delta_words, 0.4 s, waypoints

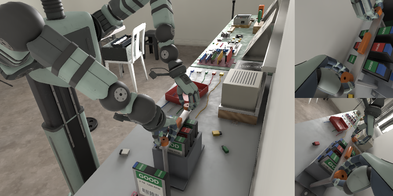R -2 461 521, -2 100 1, 58 1 81, 21, tips 15 23 104, 18 55 105, 3 57 105, -11 54 103. L 96 459 695, -1 100 0, -63 -1 78, 22, tips 12 -23 104, 18 -57 106, 3 -58 106, -11 -51 103. Base. Camera 650, -5 51 86, 99 11 0

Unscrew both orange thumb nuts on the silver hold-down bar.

R right 3 up 3 tipaway 1 ccw 46 tipright 1 close 15t499524491i499490497m500494498r500501500 L right 2 up 3 near 2 tipaway 1 ccw 46 tipright 1 close 15t503485495i500511497m501509497r500500500 B500500500
